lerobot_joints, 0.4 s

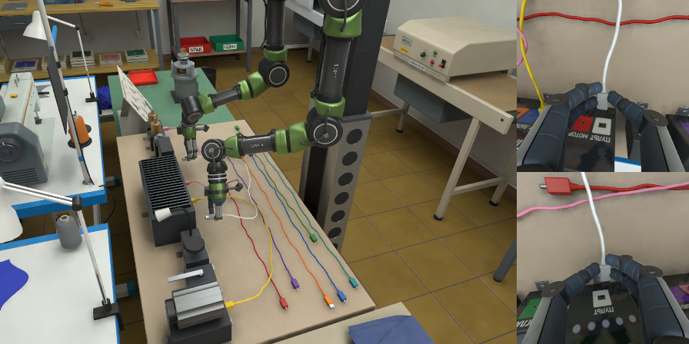R joints 2 -10 85 -33 -72 -87, 390 -268 857, 3 15 -99, -8 98 15, 7, tips 0 -11 145, 12 11 146, -12 15 147. L joints -22 -7 85 -31 -87 -67, 387 136 872, 4 -15 -99, 7 99 -15, 7, tips 0 14 144, 12 -9 146, -12 -13 146. Torso joints 845. Base. Camera 630 1125 1768, -30 -76 -58, -94 34 4
{"right_j1.pos": 2.3, "right_j2.pos": -9.7, "right_j3.pos": 85.2, "right_j4.pos": -32.6, "right_j5.pos": -72.0, "right_j6.pos": -86.7, "right_grip.pos": 6, "right_thumb_x.pos": 0.0, "right_thumb_y.pos": -11.2, "right_thumb_z.pos": 144.6, "right_index_x.pos": 11.5, "right_index_y.pos": 11.3, "right_index_z.pos": 146.4, "right_middle_x.pos": -11.5, "right_middle_y.pos": 15.4, "right_middle_z.pos": 147.0, "left_j1.pos": -22.4, "left_j2.pos": -7.3, "left_j3.pos": 85.5, "left_j4.pos": -30.7, "left_j5.pos": -87.2, "left_j6.pos": -66.6, "left_grip.pos": 6, "left_thumb_x.pos": 0.0, "left_thumb_y.pos": 13.7, "left_thumb_z.pos": 144.1, "left_index_x.pos": 11.5, "left_index_y.pos": -8.8, "left_index_z.pos": 146.4, "left_middle_x.pos": -11.5, "left_middle_y.pos": -12.9, "left_middle_z.pos": 146.3, "t1.pos": 845.0, "forward.pos": 0.0, "left.pos": 0.0, "turn_left.pos": 0.0}

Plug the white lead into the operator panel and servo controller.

{"right_j1.pos": 2.7, "right_j2.pos": -6.5, "right_j3.pos": 81.4, "right_j4.pos": -32.6, "right_j5.pos": -71.9, "right_j6.pos": -86.3, "right_grip.pos": 0, "right_thumb_x.pos": 0.0, "right_thumb_y.pos": 8.6, "right_thumb_z.pos": 134.8, "right_index_x.pos": 11.5, "right_index_y.pos": -4.5, "right_index_z.pos": 139.4, "right_middle_x.pos": -11.5, "right_middle_y.pos": -2.9, "right_middle_z.pos": 139.8, "left_j1.pos": -21.5, "left_j2.pos": -4.0, "left_j3.pos": 81.4, "left_j4.pos": -30.8, "left_j5.pos": -87.4, "left_j6.pos": -66.8, "left_grip.pos": 0, "left_thumb_x.pos": 0.0, "left_thumb_y.pos": -4.9, "left_thumb_z.pos": 135.0, "left_index_x.pos": 11.5, "left_index_y.pos": 7.6, "left_index_z.pos": 138.5, "left_middle_x.pos": -11.5, "left_middle_y.pos": 2.7, "left_middle_z.pos": 139.3, "t1.pos": 845.0, "forward.pos": 0.1, "left.pos": 0.0, "turn_left.pos": 0.0}
